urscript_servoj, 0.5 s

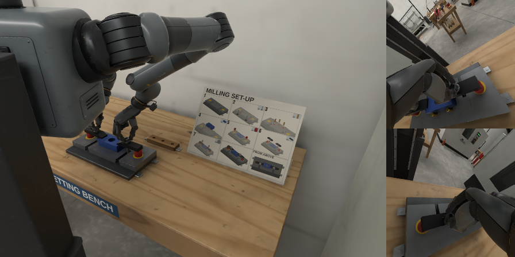R joints 77 59 -105 118 114 -34 -67, 379 -74 110, 0 0 -100, -44 90 0, 10, tips 17 34 123, 25 59 124, 6 63 125, -14 42 56. L joints 60 34 -75 88 97 -100 -127, 449 88 110, 0 -1 -100, 98 -21 0, 9, tips 16 -33 123, 25 -62 125, 6 -53 124, -14 -43 57. Torso joints 857. Base. Camera -446 -421 637, 87 9 -49, 11 -99 2
servoj([1.3430, 1.0365, -1.8294, 2.0635, 1.9946, -0.5859, -1.1749]) # right
rq_move(227) # right
set_thumb([0.017, 0.034, 0.123]) # right
set_index([0.025, 0.059, 0.124]) # right
set_middle([0.006, 0.063, 0.125]) # right
set_ring([-0.014, 0.042, 0.056]) # right
servoj([1.0451, 0.5904, -1.3070, 1.5277, 1.7006, -1.7522, -2.2231]) # left
rq_move(232) # left
set_thumb([0.016, -0.033, 0.123]) # left
set_index([0.025, -0.062, 0.125]) # left
set_middle([0.006, -0.053, 0.124]) # left
set_ring([-0.014, -0.043, 0.057]) # left
set_torso([0.857])
set_base([0.000, 0.000, 0.0000])

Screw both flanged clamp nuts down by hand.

servoj([1.3191, 0.9278, -1.7418, 1.9352, 2.0795, -0.8712, -1.5042]) # right
rq_move(194) # right
set_thumb([0.017, 0.026, 0.123]) # right
set_index([0.025, 0.068, 0.124]) # right
set_middle([0.006, 0.072, 0.125]) # right
set_ring([-0.013, 0.042, 0.058]) # right
servoj([0.9901, 0.6714, -1.2392, 1.5525, 1.7789, -1.6093, -1.9572]) # left
rq_move(199) # left
set_thumb([0.016, -0.025, 0.123]) # left
set_index([0.026, -0.070, 0.125]) # left
set_middle([0.006, -0.064, 0.124]) # left
set_ring([-0.013, -0.041, 0.059]) # left
set_torso([0.858])
set_base([0.000, 0.000, 0.0003])
